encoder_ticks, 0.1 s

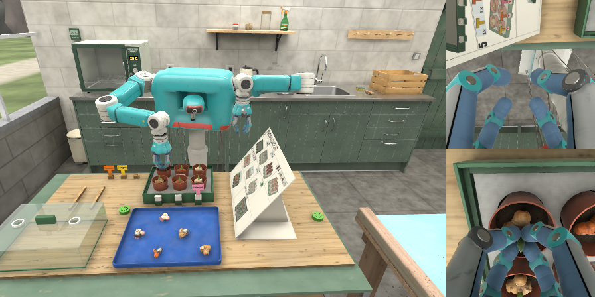R joints 76 28 -70 90 79 -90 21, 449 -58 103, 1 0 -100, 58 81 0, 6, tips 0 -9 123, 10 0 123, 0 10 123, -10 0 123. L joints 79 81 -59 134 -74 92 35, 321 276 247, 0 0 -100, 80 -60 0, 30, tips 0 22 123, 22 0 123, 0 -22 123, -22 0 124. Torso joints 537. Base. Camera 1412 316 692, -89 -10 -45, -12 99 2
2911,2368,1247,3071,2950,1028,2282,6,0,-9,123,10,0,123,0,10,123,-10,0,123,2942,2967,1376,3568,1210,3096,2444,30,0,22,123,22,0,123,0,-22,123,-22,0,124,537,0,0,2048

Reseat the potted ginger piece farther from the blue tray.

2917,2372,1253,3075,2957,1020,2284,11,0,-12,123,13,0,123,0,13,123,-13,0,123,2942,2967,1376,3569,1210,3096,2444,31,0,23,123,22,0,123,0,-22,123,-22,0,124,537,0,0,2048
